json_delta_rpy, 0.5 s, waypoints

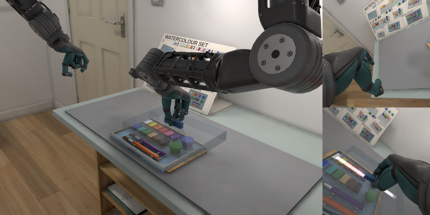R 151 -49 111, 0 0 -100, 91 -42 0, 8, tips 15 36 124, 23 59 126, 6 59 125, -10 43 56. L 256 362 176, 0 0 -100, -99 15 0, 31, tips 16 -15 107, 16 -79 108, 6 -43 74, -10 -40 66. Base. Camera -618 -257 507, 87 28 -41, 32 -95 3

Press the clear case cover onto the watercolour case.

{"right": {"position": {"x": 12.6, "y": 56.6, "z": -22.2}, "rotation": {"roll": 0.4, "pitch": 0.0, "yaw": -4.2}, "grip": 0.00, "thumb": {"thumb_x": 2.9, "thumb_y": 23.6, "thumb_z": -10.0}, "index": {"index_x": -1.9, "index_y": -12.8, "index_z": -4.8}, "middle": {"middle_x": -0.8, "middle_y": -11.7, "middle_z": -5.5}, "ring": {"ring_x": 0.0, "ring_y": -0.4, "ring_z": 0.3}}, "left": {"position": {"x": -0.1, "y": -0.1, "z": 0.1}, "rotation": {"roll": -0.1, "pitch": 0.0, "yaw": 0.0}, "grip": 0.33, "thumb": {"thumb_x": 0.0, "thumb_y": -0.1, "thumb_z": -0.1}, "index": {"index_x": -0.3, "index_y": -0.1, "index_z": 0.0}, "middle": {"middle_x": 0.0, "middle_y": -0.1, "middle_z": -0.5}, "ring": {"ring_x": 0.0, "ring_y": 0.0, "ring_z": 0.1}}, "base": {"forward": 0.0, "left": 0.1, "turn_left": 0.0}}
